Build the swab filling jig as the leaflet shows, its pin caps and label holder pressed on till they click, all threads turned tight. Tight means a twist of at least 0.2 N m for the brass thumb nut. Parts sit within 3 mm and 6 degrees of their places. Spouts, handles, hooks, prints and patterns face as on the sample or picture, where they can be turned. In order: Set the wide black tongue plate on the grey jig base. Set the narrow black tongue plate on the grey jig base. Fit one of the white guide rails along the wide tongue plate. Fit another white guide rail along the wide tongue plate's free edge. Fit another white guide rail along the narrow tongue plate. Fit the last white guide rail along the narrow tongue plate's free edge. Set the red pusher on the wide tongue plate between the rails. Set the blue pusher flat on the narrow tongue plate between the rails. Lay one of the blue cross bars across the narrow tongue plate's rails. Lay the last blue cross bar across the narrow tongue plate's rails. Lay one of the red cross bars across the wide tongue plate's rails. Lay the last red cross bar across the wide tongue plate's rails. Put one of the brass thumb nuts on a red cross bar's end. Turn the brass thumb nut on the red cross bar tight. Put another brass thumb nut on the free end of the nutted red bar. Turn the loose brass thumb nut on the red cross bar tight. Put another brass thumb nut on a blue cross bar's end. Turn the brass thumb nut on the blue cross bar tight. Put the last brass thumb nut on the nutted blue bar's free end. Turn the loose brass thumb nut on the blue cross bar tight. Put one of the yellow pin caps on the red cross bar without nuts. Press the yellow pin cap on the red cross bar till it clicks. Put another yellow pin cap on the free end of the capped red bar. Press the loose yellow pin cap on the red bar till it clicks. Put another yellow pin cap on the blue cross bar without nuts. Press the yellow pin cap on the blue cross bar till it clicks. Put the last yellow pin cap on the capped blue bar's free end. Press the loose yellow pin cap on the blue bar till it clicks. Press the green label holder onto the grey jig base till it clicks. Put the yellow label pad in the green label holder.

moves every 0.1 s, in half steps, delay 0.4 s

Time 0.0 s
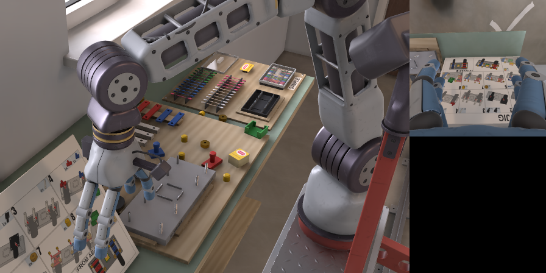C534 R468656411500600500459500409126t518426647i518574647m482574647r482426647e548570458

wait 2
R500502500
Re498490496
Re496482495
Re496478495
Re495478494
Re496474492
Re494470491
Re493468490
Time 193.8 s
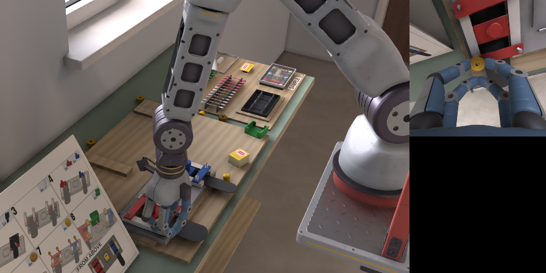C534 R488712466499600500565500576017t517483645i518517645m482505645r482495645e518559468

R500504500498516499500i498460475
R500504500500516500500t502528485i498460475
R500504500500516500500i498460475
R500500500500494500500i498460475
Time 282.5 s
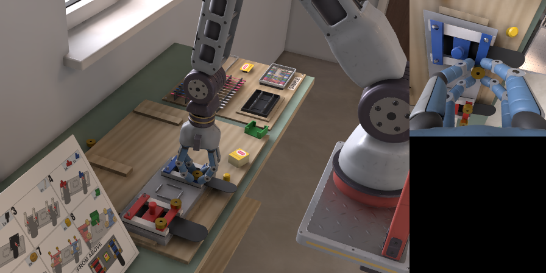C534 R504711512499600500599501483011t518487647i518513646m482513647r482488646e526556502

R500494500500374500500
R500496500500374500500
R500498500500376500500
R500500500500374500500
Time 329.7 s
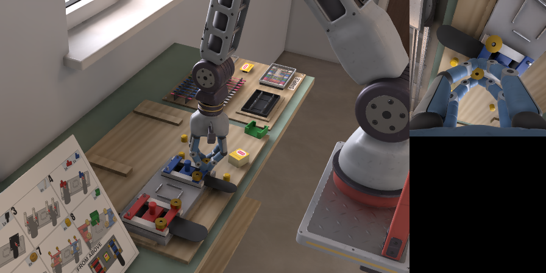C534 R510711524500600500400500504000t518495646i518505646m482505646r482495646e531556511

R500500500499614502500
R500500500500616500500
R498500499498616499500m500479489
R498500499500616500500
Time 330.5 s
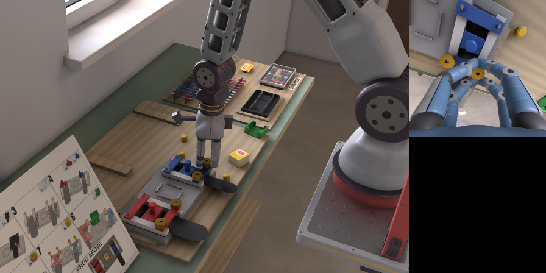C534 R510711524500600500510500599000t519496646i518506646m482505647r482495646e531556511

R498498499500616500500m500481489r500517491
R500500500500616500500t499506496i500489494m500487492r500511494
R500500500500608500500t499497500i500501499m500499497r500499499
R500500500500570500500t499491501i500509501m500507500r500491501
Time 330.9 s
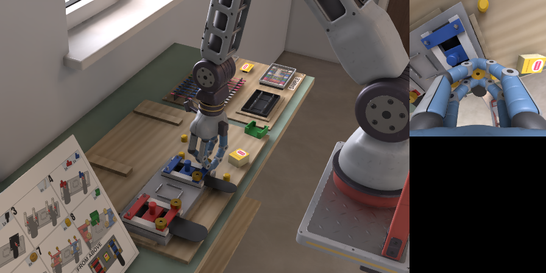C534 R510711524500600500580500561000t519497645i518503645m482504647r482497645e531556511

Rt500491501i500511502m500508500r500490502
Rt500493501i500512503r500492502
R501500498500500500500i500508502
R500500500500492500500t500499500i500503500
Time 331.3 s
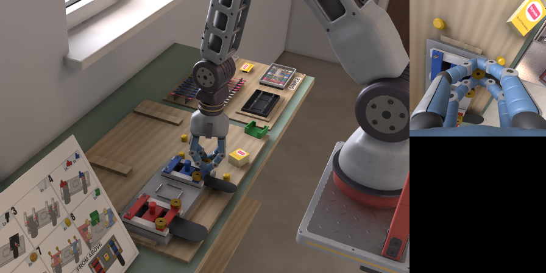C534 R510711524500600500599500485000t519495645i518503644m482506646r482497645e531556511

R500496500500452500500i500499500
R500494500500406500500
R500494500500380500500i500498500
R500496500500376500500
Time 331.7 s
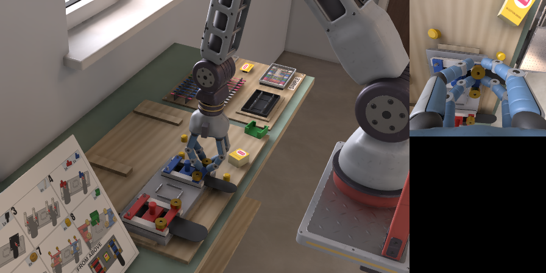C534 R510711524500600500596500473012t518486646i518515647m482513646r482487647e531556511

R500496500502376501500
R500498500500376500500
R500500500500376500500
R500500500500376500500
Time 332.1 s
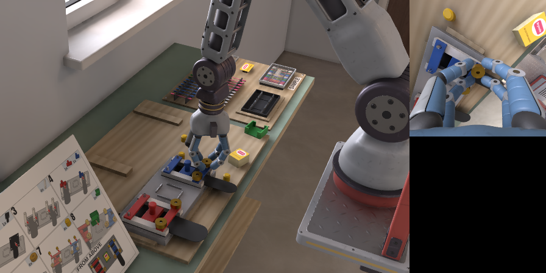C534 R510710524500600500596500527012t518486646i518514647m482514646r482487647e532556511

R500500500500374500500
R500500500500374500500
R500500500500376500500
R500500500500376500500
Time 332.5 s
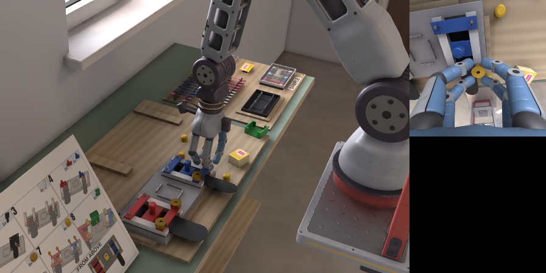C534 R510710524500600500540500591011t518486646i518514647m482514646r482487647e532555511

R500500500500376500500
R500500500500374500500
R500500500500374500500
R500500500500376500500
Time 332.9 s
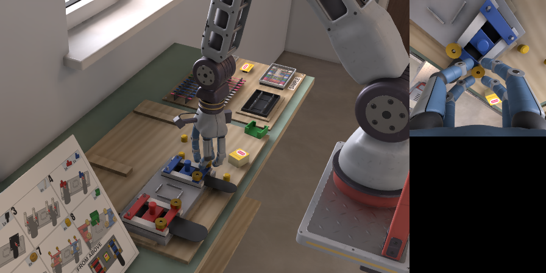C534 R510709524500600500455500589011t518486646i518514647m482514646r482487647e532555511

R500500500500376500500
R500500500500376500500
R500500500500376500500
R500500500500376500500
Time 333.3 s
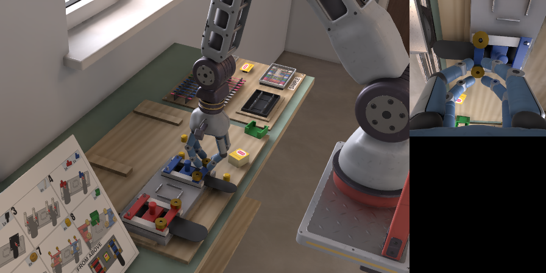C534 R510709524500600500402500521011t518486646i518514647m482514646r482487647e532555511

R500500500500374500500
R500500500502374501500t500501500i500498500m500499500r500502500
R500502500502376501500t500504500i500495500m500496500r500505500
R500504500501376498500i500495500r500505500
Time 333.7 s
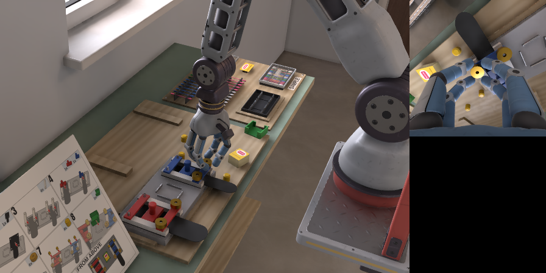C534 R510710524500600500421500438011t518486646i518514647m482514646r482487647e532555511

R500506500501376498500t500504501i500494500m500496501r500506500
R500506500500382500500t500504500i500494499m500496500r500506499
R500504500500424500500t500505500i500499500m500495500r500504500
R500502500500470500500t500503499i500496499m500496499r500504499
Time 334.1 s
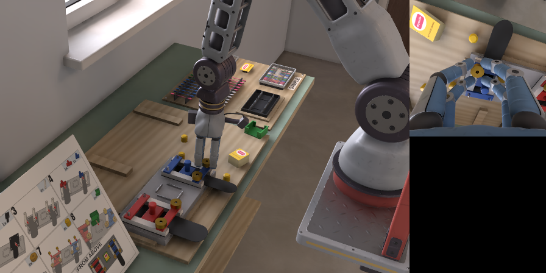C534 R510710524500600500498500400008t518488646i518512647m482513646r482488647e532555511

Rt500507497i500489495m500489495r500511495
Rt500508496i500486494m500488494r500513494
R500500500500508500500
R498500499500546500500t500506497i500489495m500487494r500514493
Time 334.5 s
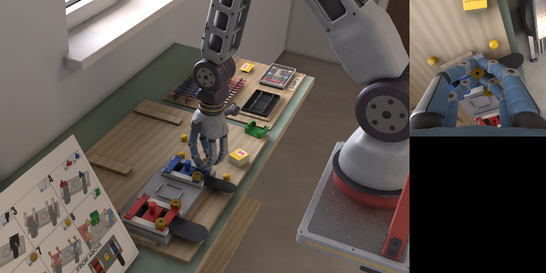C534 R510711524500600500568500426000t518493647i518507647m482508647r482494647e531556511

R498500499500588500500t500507497i500488495m500486494r500515493
R498500499500610500500t500509495i500487493m500484492r500516491
R500500500500616500500t500511494i500485492m500482491r500518490
R500500500500618500500t499513493i500483490m500480489r500520489
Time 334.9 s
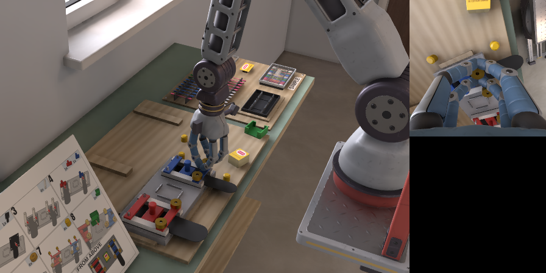C534 R510711524500600500568500427000t519496645i518503645m482507646r482495647e531556511

R500500500500618500500m500480490
R498500499500616500500
R500500500500616500500t500514493
R500500500500618500500
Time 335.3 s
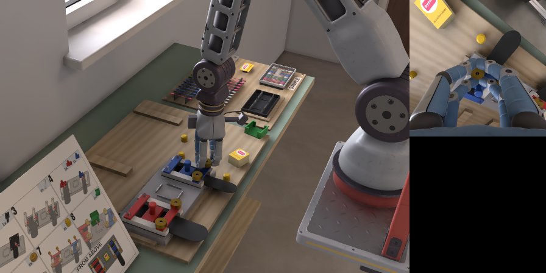C534 R510711524500600500505500400000t519494646i518502645m482507646r482496646e531556511

R500500500499618502500
R500500500499616502500
R500500500500616500500
R500500500500616500500
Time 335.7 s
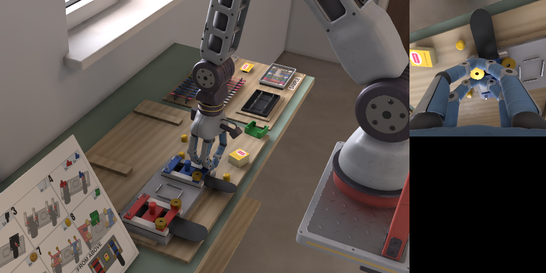C534 R510711524501600500430501429000t519493646i518503646m482507646r482496646e531556511

R501500498500616500500
R501500498500616500500
R501500498500616500500
R500500500500618500500r500519490
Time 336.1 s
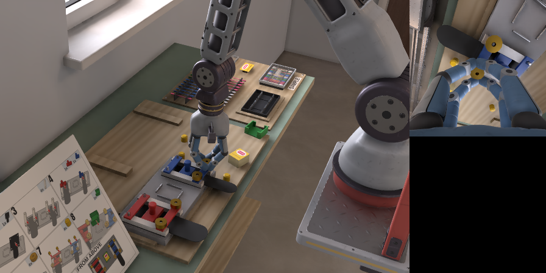C534 R510711524500600500400500504000t519493646i518503646m482507646r482496646e531556511

R500500500500618500500
R500500500500616500500
R501500498499616502500
R498500499499616502500
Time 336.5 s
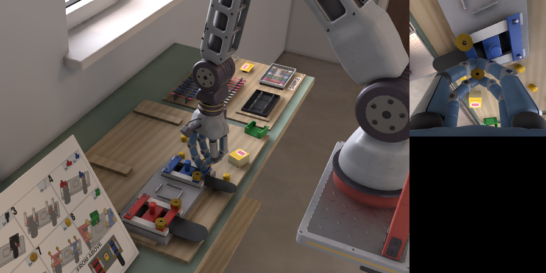C534 R510711525500600500435500576000t519493646i518503646m482507646r482497646e531556511

R498500499500616500500
R498500499500616500500
R500498500500616500500
R500498500500616500500
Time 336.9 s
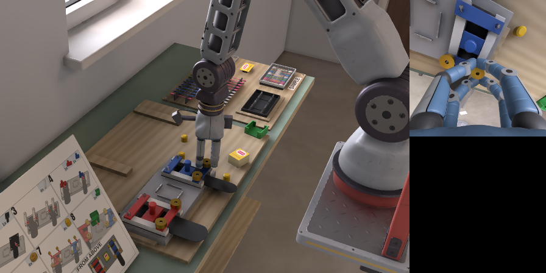C534 R510711524500600500512500599000t519493646i518503646m482507646r482497646e531556511

R500500500500618500500
R500500500500618500500t500510495i500489494m500486493r500512493
R500500500500608500500t500501499i500501499m500497498r500500498
R500500500500570500500t500495500i500509501m500505500r500491500
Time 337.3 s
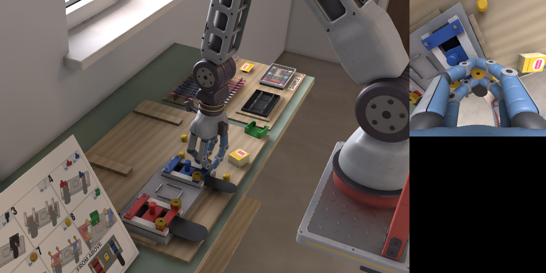C534 R510711524500600500581500559000t519493646i518503646m482507646r482497646e531556511

Rt500494500i500510501m500506500r500491500
R500498500500506500500r500493501
Ri500506501
Ri500502500
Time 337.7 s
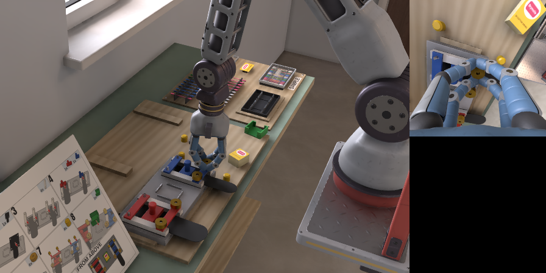C534 R510711524500600500598500482000t519492647i518504646m482507646r482495646e531556511

R500500500500492500500m500501500
R500498500500450500500i500499500
R500496500500404500500
R500494500500380500500
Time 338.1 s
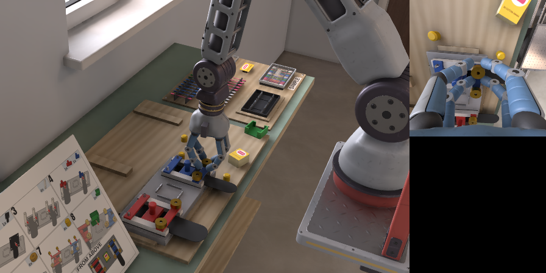C534 R510711524500600500595500469011t519487647i518513647m482513646r482487646e531556511

R500494500500376500500
R500496500500374500500
R500500500500374500500
R500500500500374500500
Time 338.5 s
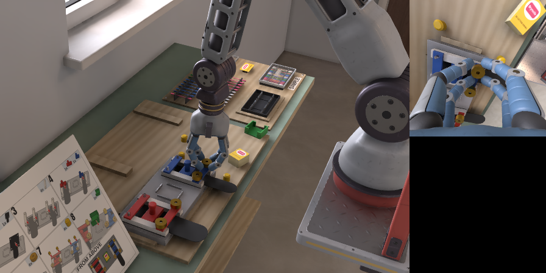C534 R510710524500600500600500502011t519486647i518514647m482513646r482487647e532556511

R500500500500374500500
R500500500500374500500
R500500500500374500500
R500500500500374500500
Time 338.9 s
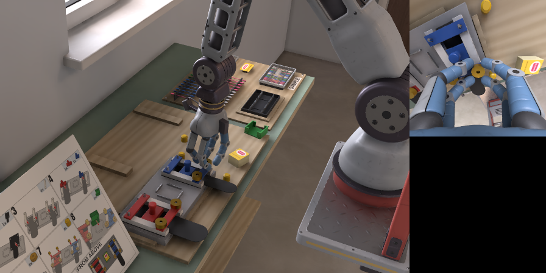C534 R510710524500600500561500579011t519486647i518513647m482513646r482487647e532555511

R500500500500374500500
R500500500500374500500
R500500500500374500500
R500500500500376500500
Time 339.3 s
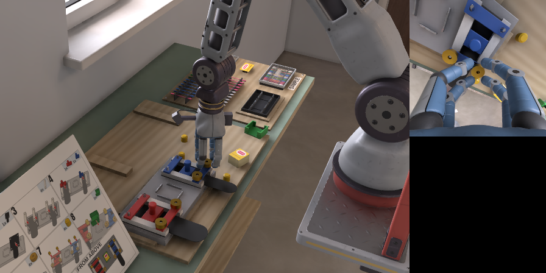C534 R510710524500600499477501597011t519486647i518513647m482513646r482487647e532555511

R500500500500376500500
R500500500500374500500
R500500500500374500500
R500500500500374500500
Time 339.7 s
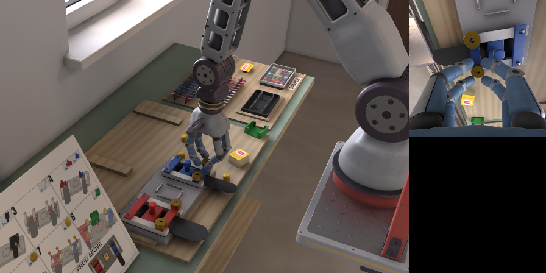C534 R510710524500600500410501543011t519486647i518513647m482513646r482487647e532555511

R500500500500374500500
R500500500500374500500
R500500500500374500500t500502500i500498500m500499500r500502500
R500502500500374500500t500505500i500495500m500496500r500505500
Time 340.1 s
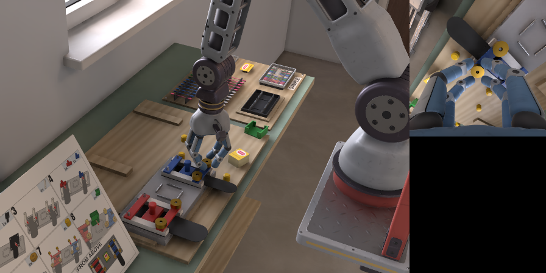C534 R510710524500600500410500457011t519486647i518513647m482513646r482487647e532555511

R500504500500374500500i500495500r500505500
R500506500500374500500t500505500i500495500m500495500r500505500
R500506500500382500500t500505500i500495500m500495500r500505500
R500504500502424501500i500499500m500495500r500505500
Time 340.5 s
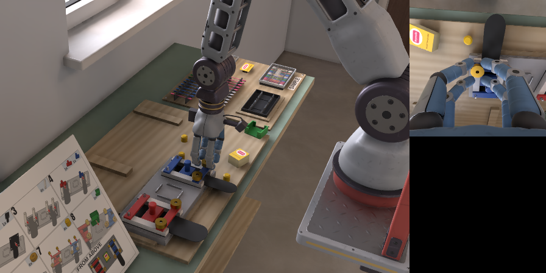C534 R510710524500600500477500403010t519487647i518513647m482513646r482487647e532555511

R500502500502470501500t499501500i500498499m500499500r500502499
Rt499506497i500489495m500491496r500510495
Rt500509496i500485494m500488494r500513494
R500500500500508500500t500507497i500489496m500490496r500510496
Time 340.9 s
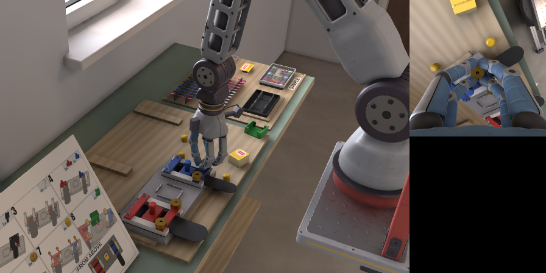C534 R510711524500600500560500420000t519493647i518508647m482508647r482493647e531556511

R498500499500546500500i500489495r500510495
R498500499500588500500t500509496i500487494m500488494r500512494
R500500500498612499500t500510495i500485493m500486493r500514493
R500500500498618499500t500512494i500483492m500484492r500516492
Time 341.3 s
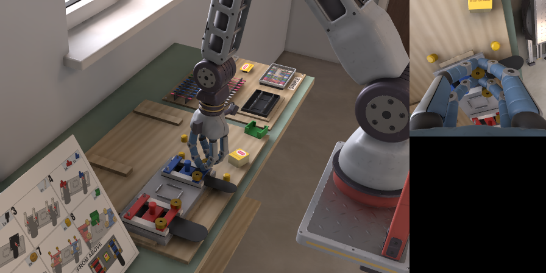C534 R510711524500600500570501429000t518494647i518506647m482507646r482495646e531556511

R500500500500618500500t500513493i500482490m500482491r500518491
R498500499500616500500t500514493i500480489m500480490r500519490
R498500499500616500500
R500500500500616500500
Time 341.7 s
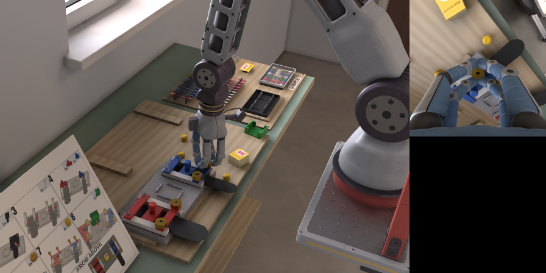C534 R510711524500600500526500404000t519494647i518505647m482506646r482495646e531556511

R500500500500616500500
R500500500500618500500
R500500500500618500500
R500500500500618500500
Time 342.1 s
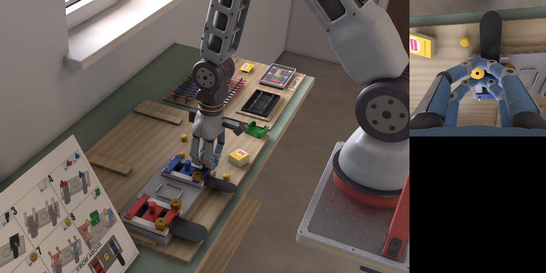C534 R510711524501600500447500415000t519495647i518505646m482506646r482496646e531556511

R500500500500616500500
R501500498500616500500
R501500498500616500500
R500500500500618500500
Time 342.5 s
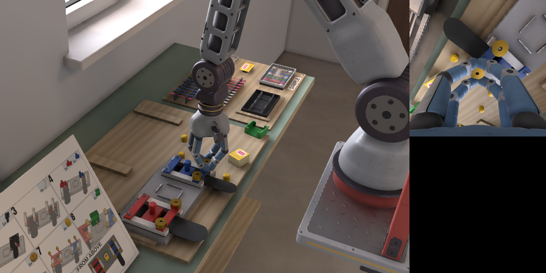C534 R510711524501600500402501482000t519495647i518505646m482506646r482496646e531556511

R500500500500618500500
R501498498500618500500
R501498498502616501500
R500500500502616501500
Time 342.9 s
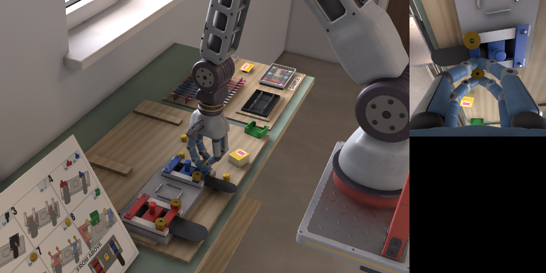C534 R510711524501600500420501560000t519495646i518505646m482506646r482496646e531556511

R498500499500616500500
R498500499499618502500
R498500499500618500500
R500500500500618500500
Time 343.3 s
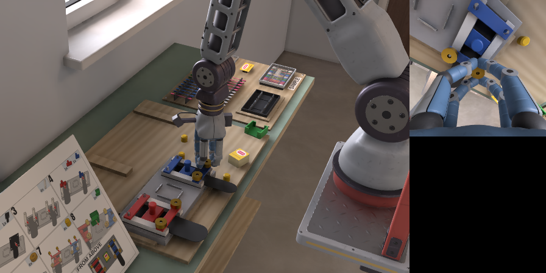C534 R510711524500600500491500600000t519495647i518505646m482506646r482496646e531556511

R500500500500616500500
R500498500500616500500m500481490
R500500500500616500500t499509495i500487493m500487493r500512493
R500500500500610500500t499499498i500499497m500498497r500500498
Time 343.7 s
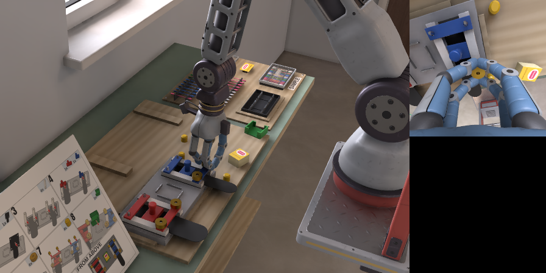C534 R510711524500600500568500574000t519495646i518505646m482507646r482496646e531556511

R500500500500572500500t500493500i500507500m500506500r500492500
Rt500493501i500508501m500507501r500491501
Rt500495501i500508501
R500498500500500500500i500506501
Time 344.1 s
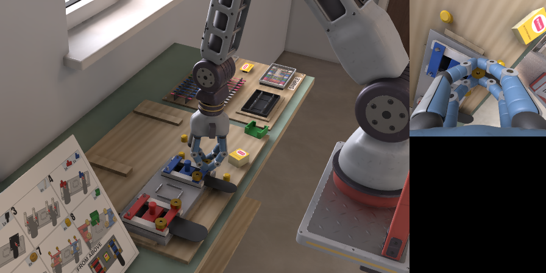C534 R510711524500600500600500501000t519494647i518505646m482507646r482496646e531556511

R500498500500492500500i500502500m500501500
R500498500500450500500
R500496500500406500500
R500494500500380500500
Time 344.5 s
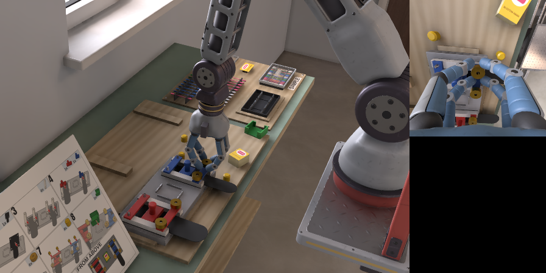C534 R510711524500600500595500469008t519487647i518512646m482513647r482488646e531556511

R500494500500374500500
R500498500500374500500
R500498500500374500500
R500500500500374500500
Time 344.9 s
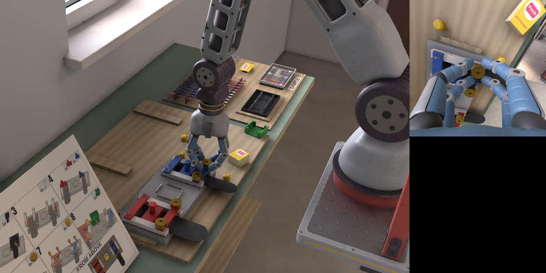C534 R510710524500600500600500502011t519487647i518514647m482513647r482487647e531556511

R500500500500374500500
R500500500500374500500
R500500500500374500500
R500500500500374500500
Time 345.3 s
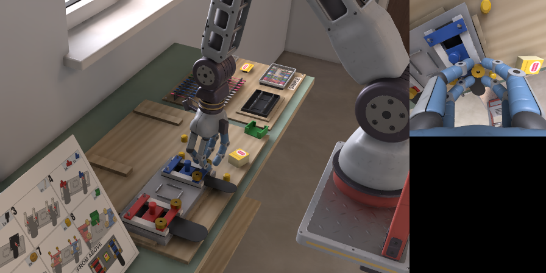C534 R510710524500600500561500579011t519487647i518514646m482513647r482487647e532555511

R500500500500374500500
R500500500500374500500
R500500500500374500500
R500500500500374500500
